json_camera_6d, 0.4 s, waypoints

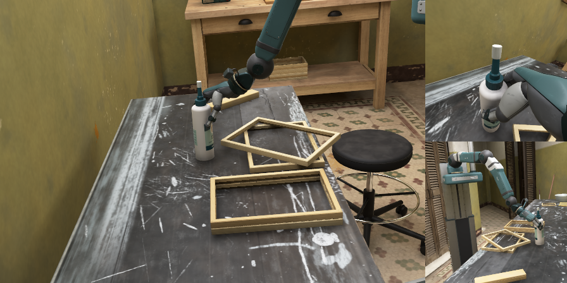R -31 -64 1442, -43 90 3, -57 -30 77, 49, tips 15 12 124, 21 75 125, 4 76 125. Camera 668, -9 -90 -42
{"arm": {"position": [-0.031, -0.064, 1.442], "rotation": [-0.700, -0.312, -0.643, -0.570, -0.299, 0.766], "gripper": 0.049, "thumb": [0.015, 0.012, 0.124], "index": [0.021, 0.075, 0.125], "middle": [0.004, 0.076, 0.125]}}

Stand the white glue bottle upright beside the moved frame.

{"arm": {"position": [-0.032, -0.064, 1.442], "rotation": [-0.700, -0.312, -0.642, -0.569, -0.298, 0.766], "gripper": 0.074, "thumb": [0.015, -0.002, 0.125], "index": [0.021, 0.092, 0.126], "middle": [0.004, 0.093, 0.125]}}
